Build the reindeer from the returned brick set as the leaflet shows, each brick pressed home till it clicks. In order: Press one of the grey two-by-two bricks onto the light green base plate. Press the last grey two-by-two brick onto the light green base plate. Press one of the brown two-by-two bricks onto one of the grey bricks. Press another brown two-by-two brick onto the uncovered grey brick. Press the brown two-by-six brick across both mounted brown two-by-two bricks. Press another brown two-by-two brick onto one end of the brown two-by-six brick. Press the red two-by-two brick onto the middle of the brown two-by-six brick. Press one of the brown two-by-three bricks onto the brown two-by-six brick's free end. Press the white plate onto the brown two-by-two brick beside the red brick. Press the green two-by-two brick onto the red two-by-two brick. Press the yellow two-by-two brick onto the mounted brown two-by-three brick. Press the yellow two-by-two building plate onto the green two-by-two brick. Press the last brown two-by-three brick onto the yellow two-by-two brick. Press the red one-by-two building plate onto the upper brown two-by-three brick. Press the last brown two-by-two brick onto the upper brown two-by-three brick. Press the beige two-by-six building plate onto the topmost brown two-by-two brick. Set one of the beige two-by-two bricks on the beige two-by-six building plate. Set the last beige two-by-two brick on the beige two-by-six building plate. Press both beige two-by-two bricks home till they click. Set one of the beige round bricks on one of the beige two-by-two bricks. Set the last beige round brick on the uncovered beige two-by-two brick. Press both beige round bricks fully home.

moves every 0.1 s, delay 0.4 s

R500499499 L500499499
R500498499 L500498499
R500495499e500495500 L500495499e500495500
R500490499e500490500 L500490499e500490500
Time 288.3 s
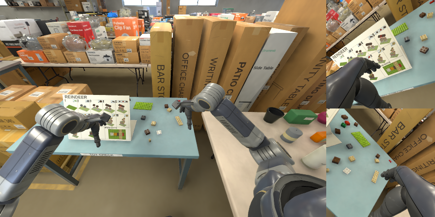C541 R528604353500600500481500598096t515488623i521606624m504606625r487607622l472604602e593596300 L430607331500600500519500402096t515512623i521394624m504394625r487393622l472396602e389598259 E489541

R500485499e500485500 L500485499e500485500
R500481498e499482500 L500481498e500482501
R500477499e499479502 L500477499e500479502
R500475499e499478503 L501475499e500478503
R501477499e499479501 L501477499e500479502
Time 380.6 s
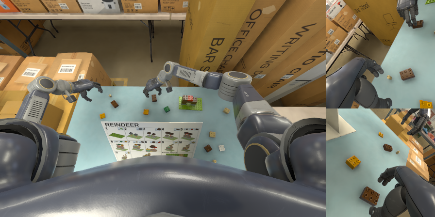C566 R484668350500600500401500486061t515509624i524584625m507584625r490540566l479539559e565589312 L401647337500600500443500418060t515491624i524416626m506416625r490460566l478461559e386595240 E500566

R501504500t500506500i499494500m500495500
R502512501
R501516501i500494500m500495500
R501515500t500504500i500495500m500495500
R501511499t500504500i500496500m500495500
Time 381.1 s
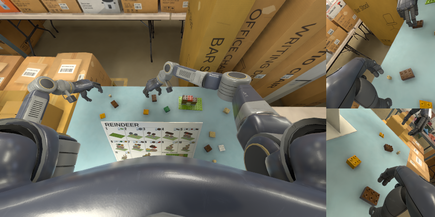C566 R484668351500600500401500486061t515509624i524584625m507584625r490540566l479539559e565589312 L401647337500600500443500418060t515491624i524416626m506416625r490460566l478461559e386595240 E500566

R501504499i500496500m500495500
Rt500504500i500496500m500495500
Rt500504500i500496500m500495500
R501500499t500504500i500496500m500495500
Rt500504500i500496500m500495500
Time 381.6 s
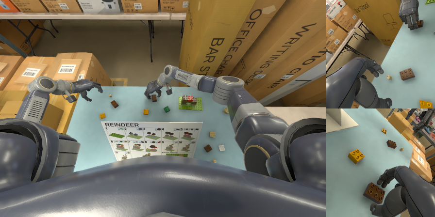C566 R484675351500600499401500486047t515515624i524577625m507577625r490540566l479539559e561593310 L401647337500600500443500418060t515491624i524416626m506416625r490460566l478461559e386595240 E500566

Rt500504500i500496500m500495500
Rt500504500i500496500m500495500
Rt499499500i500496500m500499500
Ri500499500
Rt500513498i499496499m499494498r500500499l500501499
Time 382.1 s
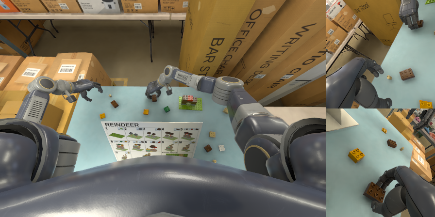C566 R484676351500600500401500486033t515522624i524570625m507569625r490540566l479539559e561593310 L401647337500600500443500418060t515491624i524416626m506416625r490460566l478461559e386595240 E500566

Rt502526493i499491498m499488496r500500497l500500498
Rt504534488i498486496m499484493l501500497
Ri498486495r500500497l501501497
Rt503532488i498484494m499482492r500500497l501501497
R501494499
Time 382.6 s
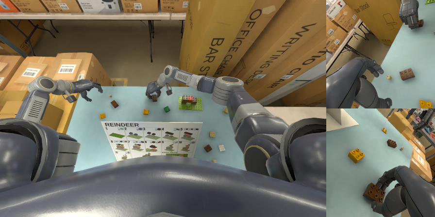C566 R484676351500600500401500486029t515522624i524566625m506566625r490540566l479539559e561593310 L401647337500600500443500418060t515491624i524416626m506416625r490460566l478461559e386595240 E500566

R501484499i499484495r500500497l500500498
R502474499500498500500e510487507
R504468499500493500500r500501497l500500498e508483509
R509466498500488500500e507483508
R515467496500484501500e508484507
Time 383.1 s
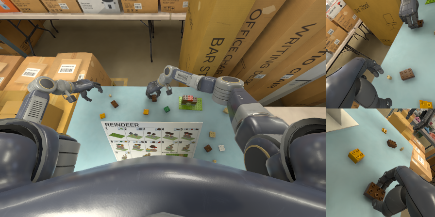C566 R484676351500600500401500486026t515525624i523566625m506566625r490540561l479540555e561593310 L401647337500600500443500418060t515491624i524416626m506416625r490460566l478461559e386595240 E500566

R523473495500482501500r500501498l500501499
R530479494499482500500
R534484494499482500500
R536488493500482500500r499501499l500501499
R536489493500482500500e512491500
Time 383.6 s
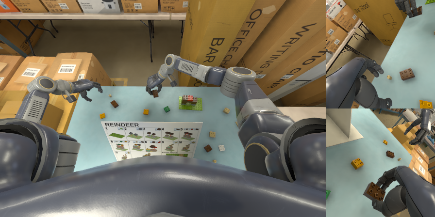C566 R488658351500600500405500470026t515525624i524566625m506565625r490541558l479540553e567584314 L401647337500600500443500418060t515491624i524416626m506416625r490460566l478461559e386595240 E500566

R536490493500482499500e510490501
R537492493500482499500e510492500
R537493493499482500500e510493499
R537494492499482500500e510492499
R537495493500482499500
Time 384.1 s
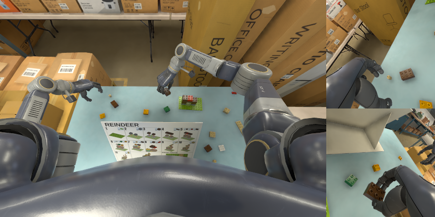C566 R506650348499600500421499439026t515525624i524566625m506565625r490543556l478541551e576580313 L400647337500600500443500418060t515491624i524416626m506416625r490460566l478461559e386595240 E500566

R537495493500482499500
R537497492500482500500
R537499493500482500500
R537500493500482499500e509493498
R534504493500483499500e507493499
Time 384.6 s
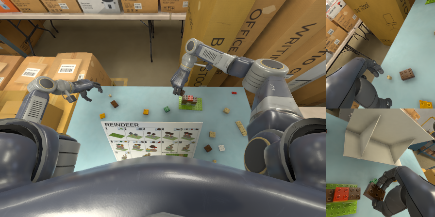C566 R526646344500600500447500415026t515525624i524566625m506565625r489543556l478542551e583575312 L400647337500600500443500418060t515491624i524416626m506416625r490460566l478461559e386595240 E500566

R529511494499484500500
R521515496499486500500
R511516497500490500500
R504512498501494500500
hold
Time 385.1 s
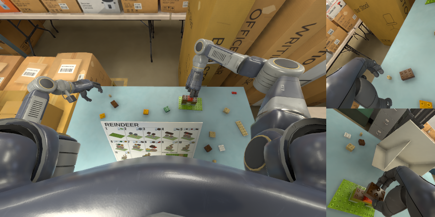C566 R545646341500600500476500403026t515525624i524566625m506565625r489543556l478542551e590572310 L400647337500600500443500418060t515491624i524416626m506416625r490460566l478461559e386595240 E500566

R501500499500499500500
hold
hold
R499502497
R498504496500499499500
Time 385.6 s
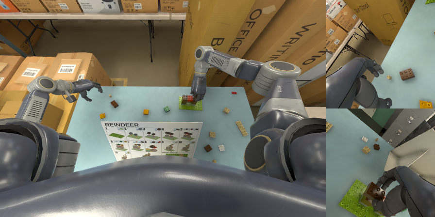C566 R552653340500600500496500400026t515525624i524566625m506565625r489543556l478542551e589575309 L400647337500600500443500418060t515491624i524416626m506416625r490460566l478461559e386595240 E500566

R499507497
R500509498
R500509499
R500507499
R500505499
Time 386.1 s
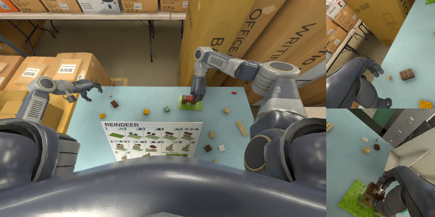C566 R552653339500600500496500400026t515525624i524566625m506565625r489543556l478542551e588575309 L400647337500600500443500418060t515491624i524416626m506416625r490460566l478461559e386595240 E500566

R499503499
hold
R500501499
R501502499
R501502499
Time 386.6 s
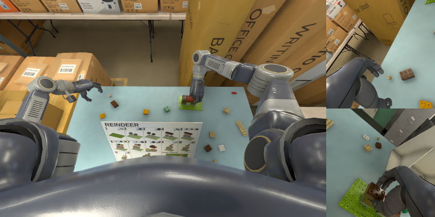C566 R551658339501600499497500400026t515525624i524566625m506565625r489543556l478542551e587578309 L400647337500600500443500418060t515491624i524416626m506416625r490460566l478461559e386595240 E500566

Ri497483495
R501502499
hold
hold
R501504499
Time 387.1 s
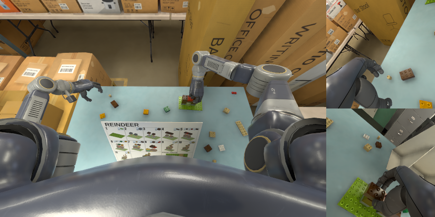C566 R551659339501600500497500400026t515525624i524566625m506565625r489543556l478542551e586578310 L400647337500600500443500418060t515491624i524416626m506416625r490460566l478461559e386595241 E500566

R501507499
R500507498
R500506498
R501507498
R500508498
Re497501501
Ri499485495m500484494
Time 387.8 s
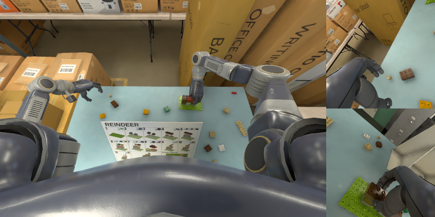C566 R551660339501600500497500400026t515525624i523566625m506565625r489543556l478542551e586579310 L400647337500600500443500418060t515491624i524416626m506416625r490460566l478461559e386595241 E500566

R501506498
R501505499
R501505499
hold
hold
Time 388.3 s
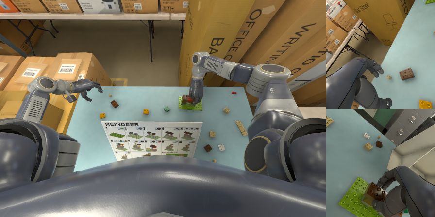C566 R551660340501600500497500400026t515525624i523565625m506565625r489543556l478542551e586578310 L401647338500600500443500418060t515491624i524416626m506416625r490460566l478461559e386595241 E500566

R501502499t501517496i499492498m500491497
R500500499t500501500i500499500m500499500
Rt500499500i500501500m500501500
R501499499t500498500i500503500m500503500
R501494499t500497500i500504500m500504500
R501488499t500494500i500508500m500509500r500499502l500499501
R500486498t500487500i500515500m500516500r501497503l501497503
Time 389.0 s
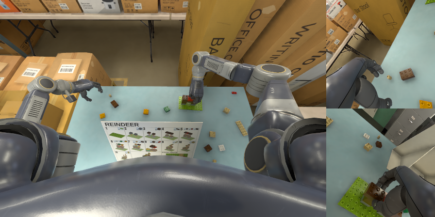C566 R551660339501600500497500400027t516524624i523566625m507565625r489543556l478542551e586578310 L400647337500600500443500418060t515491624i524416626m506416625r490460566l478461559e386595241 E500566

R500487498r500498506l501498505
R501492499r500499504l501499503
Ri500503500l500500502
Rr500500502l500500502
hold
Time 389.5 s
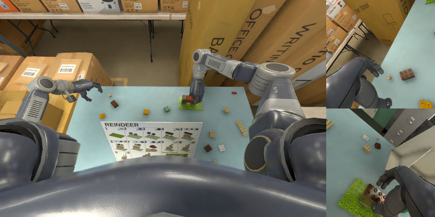C566 R551656339501600500497500400045t516516624i524576625m507576626r490541558l478540552e588576309 L400647337500600500443500418060t515491624i524416626m506416625r490460566l478461559e386595240 E500566

Rr500500502
Rr500500502l501500502
Rr500500502
Rr500500502
Rr500500502l500500501
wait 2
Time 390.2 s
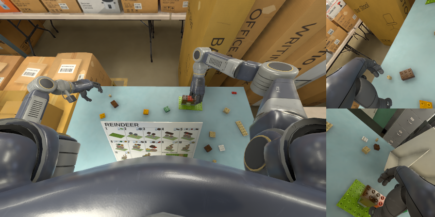C566 R551654339501600500497500400061t516509624i524584625m507584626r490540564l479539558e588575309 L400647337500600500443500418060t515491624i524416626m506416625r490460566l478461559e386595240 E500566

Ri500501500
Rt499495501i498507501m499489496
Rt499488501i495513501m498469480
Rt500483499i494515499m499463462
Rt501485498i494514497m501473459
hold
Rt500495499
Rm500499494
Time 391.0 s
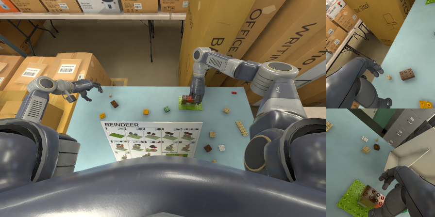C566 R551654339501600500497500400063t515500625i520595627m505562613r490540566l478539559e588576309 L400647337500600500443500418060t515491624i524416626m506416625r490460566l478461559e386595240 E500566

Rm500500495
R500497499t500506502i500489502
R500484499t500514502i500482499e503491501
R500470499i500484497e507483501
R499461499t500511500i499488488e508480501
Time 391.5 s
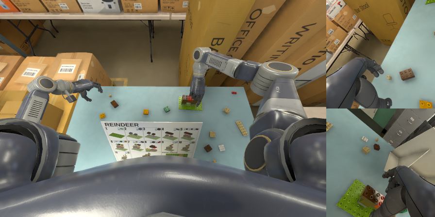C566 R551654339501600500497500400072t515487623i516606624m506543577r490540566l478539559e588576309 L400647337500600500443500418060t515491624i524416626m506416625r490460566l478461559e386595240 E500566

R497457499i500488484e506479502
R492454499i501491487e502475504
R487458497t500500497i501497494e498472506
R482480491t500505493i500499499e495484505
R486501483t501511485e500497500
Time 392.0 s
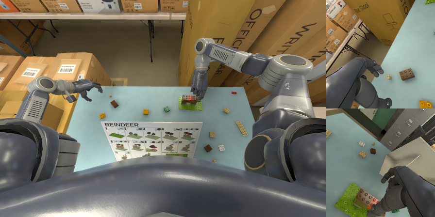C566 R550640339501600500497500400045t515503627i515583617m506543574r490540566l478539559e591569310 L400647337500600500443500418060t515491624i524416626m506416625r490460566l478461559e386595240 E500566

R508508475t500511484
R531506469500501500500t500507493i500497499
R542503468t499505503i501492497m500500498r500500498l501500498
R544501468t500501498i500501500m500501500r500500499l501500500e535496468
R543500470t500503497i500497499m500500499r500500499l500500499e531493467
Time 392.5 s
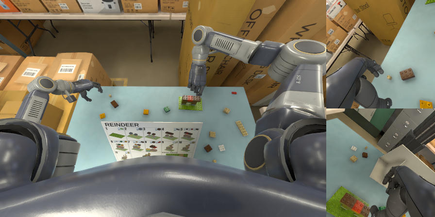C566 R544628334501600500497500400032t516513615i516576608m506543574r490540566l478539559e592559311 L401647337500600500443500418060t515491624i524416626m506416625r490460566l478461559e386595240 E500566

R542500471t500499495i499505502m500500501r500500501l500500501e528492466
R542500471499499500500t500499497e525493465
R542499470500498500500i499504501e523493462
R541500469500498500500i500501500e520491461
R540501468500497500500e516491462
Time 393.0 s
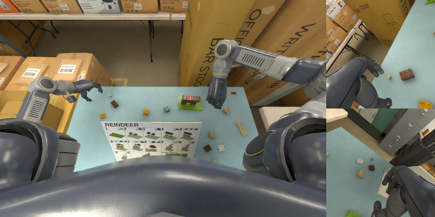C566 R566630317501600500496500400024t516519609i517573607m506544573r490540565l479539558e611559294 L400648337500600500443500418060t515491624i524416626m506416625r490460566l478461559e386595241 E500566

R539501466499497499500e514490460
R535503463499497499500e511490460
R526506459500496500500
R515509456500496500500
R496514458500497500500
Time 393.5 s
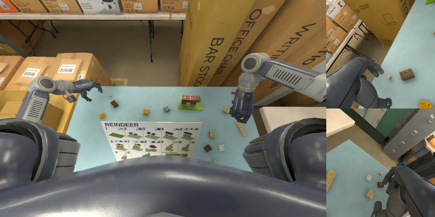C566 R589630301501600500501500400027t516518606i516576608m506544574r490540566l479539559e624553272 L400647337500600500443500418060t515491624i524416626m506416625r490460566l478461559e386595241 E500566

R480520463500497500500
R475529470500496500500e499518500
R477537477499496500500e499527506
R483543484499497500500e497537504
R488545489500497500500
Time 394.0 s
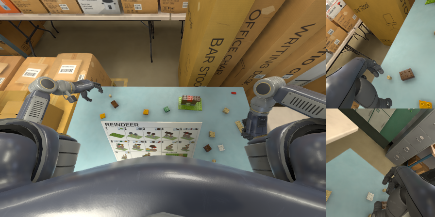C566 R596636278500600501507500400027t516518606i516576608m506544574r490540566l479539559e628552250 L400648338500600500443500418060t515491624i524416626m506416625r490460566l478461559e386595241 E500566

R493545492500497500500
R496542495500497500500
R498537497
R499530498500498501500
R499516499
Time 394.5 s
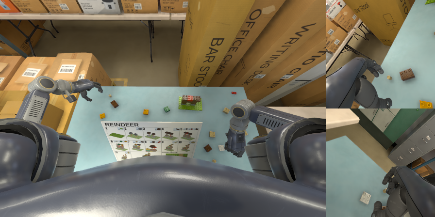C566 R586659268501600500514500401027t516518606i516576608m506544574r490540566l479539559e626567251 L400647338500600500443500418060t515491624i524416626m506416625r490460566l478461559e386595241 E500566

R500504499
hold
hold
hold
hold
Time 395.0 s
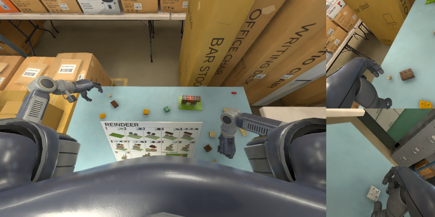C566 R585674267500600500518500402027t516518606i516576608m506544574r490540566l479539559e623579255 L400647338500600500443500418060t515491624i524416626m506416625r490460566l478461559e386595241 E500566

hold
R500499500
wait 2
R500502499i500499500
R501509498t501504500i501495500
R501516497
R501519498t501504500i501495500
R500516499i500495500
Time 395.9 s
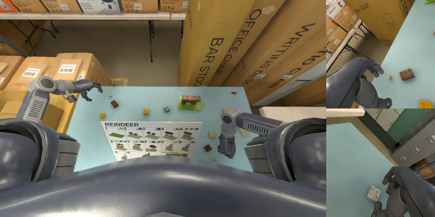C566 R585674268500600500518500402027t516518606i516576608m506544574r490540566l479539559e623578255 L400647338500600500443500418060t515491624i524416626m506416625r490460566l478461559e386595241 E500566

R500509499t500502500i500495500
Rt499498500i500495500
Rt499496500i500495500
Rt500501500i500499500
Rt500504499i500499499m500500499r500500499l500500499
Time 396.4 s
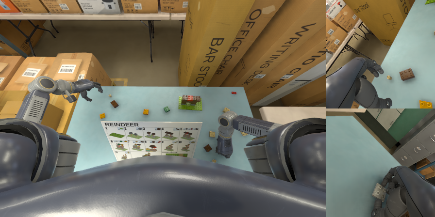C566 R586682267500600499518499402019t517522606i517569607m506544574r490540566l479539559e621583256 L400647338500600500443500418060t515491624i524416626m506416625r490460566l478461559e386595241 E500566

Rt501507499i501497499m500500497r500500497l501500497
Rt501506499i501495498
Rt501506499i501494498m500500497r500500497l501501497
Ri501493498m500500497r500500497l501501497
Rm500500497
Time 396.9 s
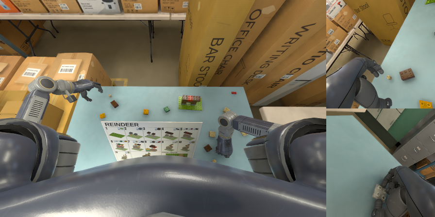C566 R586682267500600500518500402018t516522606i517566607m506544574r490540566l479539559e621583256 L400647338500600500443500418060t515491624i524416626m506416625r490460566l478461559e386595241 E500566

Ri501494498m500500497r500500497l500500498
hold
R501499498m500500497r500501497l500500498
R501491498
R500480499t500504498i501493497m500500497r500501498l500501498
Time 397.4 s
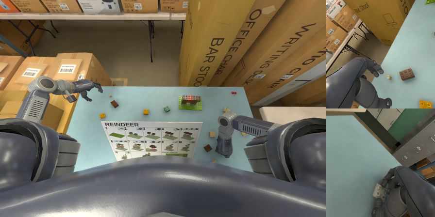C566 R586682267500600500518500402016t517524607i518567607m506544569r490540561l479540554e621583256 L400648338500600500443500418060t515491624i524416626m506416625r490460566l478461559e386595241 E500566

R498468502501501499500
R495460506500502499500
R488461516500503500500m500501499r499501499l500501499
R480467527500504500500
R475475535500504500500
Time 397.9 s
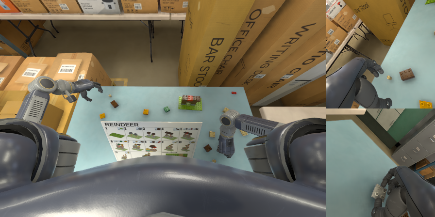C566 R585676267500600500518500402016t517525607i518567608m506544565r490541557l479540552e622580255 L400647338500600500443500418060t515491624i524416626m506416625r490460566l478461559e386595241 E500566

R472483540500504500500r500502499
R470487542500504500500
R470489541500504500500
R470490540500504501500
R471491541501504501500
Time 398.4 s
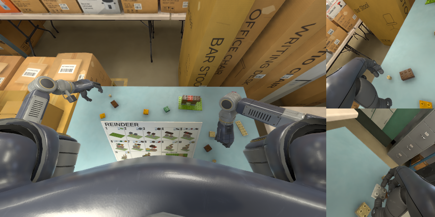C566 R578659279501600500512500401016t517525607i518567608m506545563r490542556l478542551e623576262 L400647338500600500443500418060t515491624i524416626m506416625r490460566l478461559e386595241 E500566

R471493541501504500500
R471494541501504500500e472500538
R471495541501504500500e470498537
R471496542501504500500e467498534
R471498541501504500500e464498532
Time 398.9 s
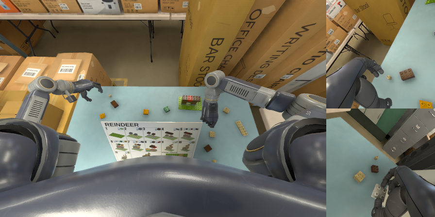C566 R561652302500600500504500400016t517525607i518567608m506545563r490543556l478542550e612582284 L400647337500600500443500418060t515491624i524416626m506416625r490460566l478461559e386595241 E500566

R471500540501504501500e462497529
R474505538501504501500e461499525
R478511532501503500500e461501520
R487516520501502500500t499504497e471504512
R495517509501502500500e483505504
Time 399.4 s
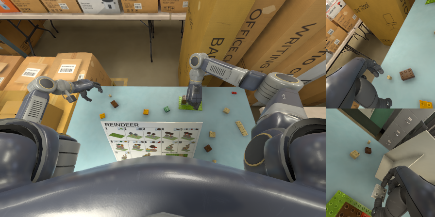C566 R542650328501600499495500400016t517525607i518567608m506545563r490543556l478542550e594581303 L400647337500600500443500418060t515491624i524416626m506416625r490460566l478461559e386595241 E500566

R500511503
hold
hold
hold
hold
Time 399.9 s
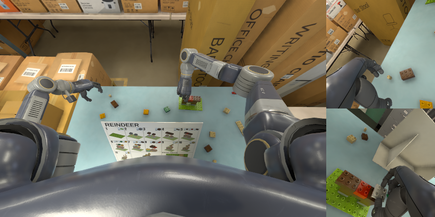C566 R534657340501600499490499401016t517525607i518567608m506545563r490543556l478542550e577582312 L401647337500600500443500418060t515491624i524416626m506416625r490460566l478461559e386595240 E500566

R502501499505500500500
R503503498508500500500
R503503498505500501500
R502503499
R501502499
R500502499
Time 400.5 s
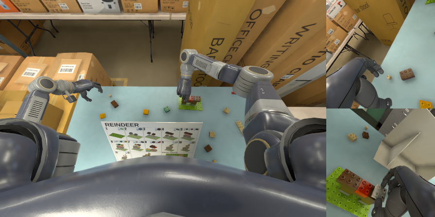C566 R534658340501600503490503401016t517525607i518567608m506545563r490543556l478542550e578582311 L401648337500600500443500418060t515491624i524416626m506416625r490460566l478461559e386595240 E500566

R500502499
R501502498
hold
hold
hold
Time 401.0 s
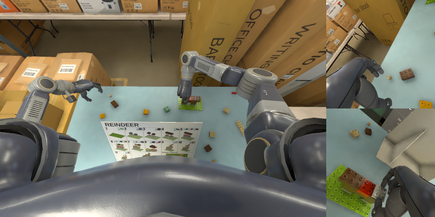C566 R534659340500600507490507401016t517525607i518567608m506545563r490543556l478542550e580583310 L400647337500600500443500418060t515491624i524416626m506416625r490460566l478461559e386595240 E500566

R500499499501500499500
R500498499
hold
hold
R501500499
R501501499
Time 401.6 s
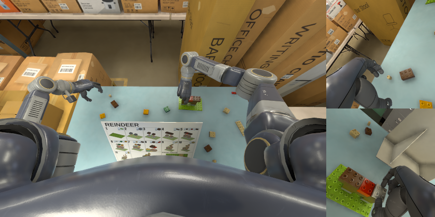C566 R534660340501600508490508401016t517525607i518567608m506545563r490543556l478542550e580583310 L400647337500600500443500418060t515491624i524416626m506416625r490460566l478461559e386595240 E500566

R501502499
R501503499
hold
Rt498504498i501493498
hold
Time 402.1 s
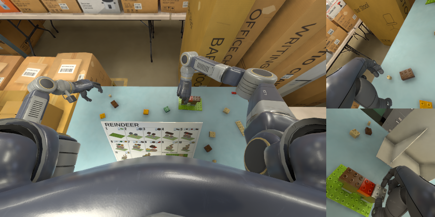C566 R534660340501600508490508401016t517525607i518567608m506545563r490543556l478542550e580583310 L400647337500600500443500418060t515491624i524416626m506416625r490460566l478461559e386595240 E500566

hold
Rt499502499i500496499
Rt501500500i500499500
Rt500498500i500501500
Rt500496501i500503500
